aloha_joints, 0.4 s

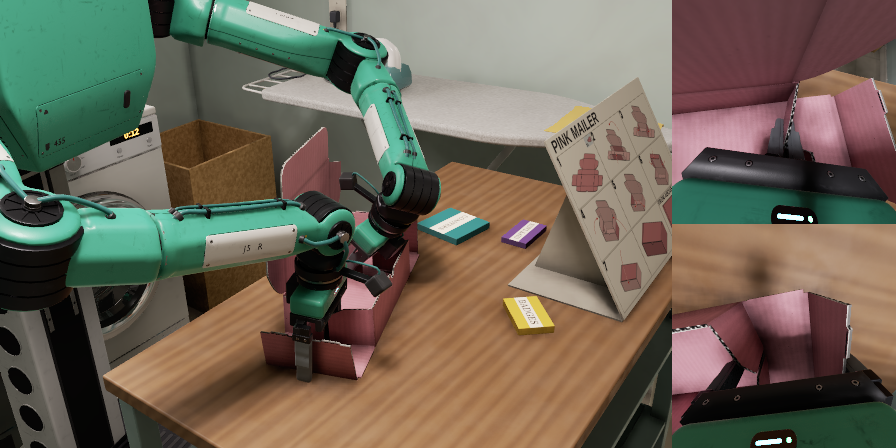R joints 70 24 -95 88 77 -77 -121, 558 -64 15, -8 2 -100, 13 -99 -3, 109. L joints 68 29 -94 80 97 -99 -136, 501 173 18, -57 11 -82, 17 99 1, 3. Torso joints 684. Base. Camera 987 -801 633, -42 79 -44, 89 45 -5
[1.180, 0.506, -1.643, 1.403, 1.686, -1.720, -2.382, 0.03, 1.223, 0.412, -1.665, 1.538, 1.338, -1.349, -2.117, 0.99, 0.684, 0.000, 0.000, 0.000]

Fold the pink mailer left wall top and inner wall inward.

[1.160, 0.497, -1.649, 1.377, 1.684, -1.705, -2.402, 0.05, 1.202, 0.421, -1.614, 1.545, 1.385, -1.302, -2.155, 1.00, 0.682, 0.000, 0.000, -0.001]
